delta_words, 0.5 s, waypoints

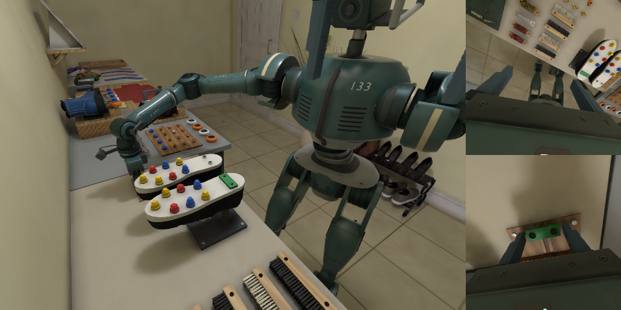R -332 501 633, 1 100 -1, -53 1 85, 71. L 136 46 225, 0 100 0, -74 0 68, 110. Base. Camera 527, 0 52 86, 100 -1 0

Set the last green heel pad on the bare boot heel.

R up 1 tipaway 0 close 19 L right 0 B500500500
